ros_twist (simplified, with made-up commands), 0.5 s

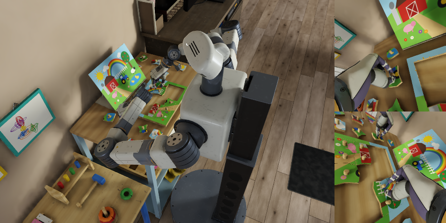R 452 -326 50, 3 3 -100, 67 74 4, 10, tips 15 29 124, 15 64 125, 7 44 66, -10 41 59, -22 40 54. L 502 -49 42, 4 1 -100, -96 -27 -4, 1, tips 15 -34 124, 16 -57 125, 6 -44 71, -10 -40 63, -21 -40 56. Base. Camera -130 685 1108, 31 -59 -74, -91 -42 -5

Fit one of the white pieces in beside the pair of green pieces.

right_twist: {linear: {x: 0.153, y: -0.158, z: 0.033}, angular: {x: 0.00, y: 0.00, z: -0.91}}
right_gripper: {position: 0.009}
right_thumb: {thumb_x: 0.000, thumb_y: 0.000, thumb_z: 0.000}
right_index: {index_x: 0.000, index_y: -0.003, index_z: 0.001}
right_middle: {middle_x: 0.000, middle_y: -0.001, middle_z: 0.006}
right_ring: {ring_x: 0.000, ring_y: 0.000, ring_z: 0.005}
right_little: {little_x: 0.000, little_y: -0.001, little_z: 0.006}
left_twist: {linear: {x: -0.060, y: -0.119, z: 0.058}, angular: {x: 0.01, y: 0.00, z: -1.07}}
left_gripper: {position: 0.000}
left_thumb: {thumb_x: 0.000, thumb_y: 0.000, thumb_z: 0.000}
left_index: {index_x: 0.000, index_y: 0.000, index_z: 0.000}
left_middle: {middle_x: 0.001, middle_y: 0.000, middle_z: -0.008}
left_ring: {ring_x: 0.000, ring_y: 0.000, ring_z: -0.006}
left_little: {little_x: 0.000, little_y: -0.002, little_z: -0.006}
cmd_vel: {linear: {x: 0.000, y: 0.000}, angular: {z: 0.000}}
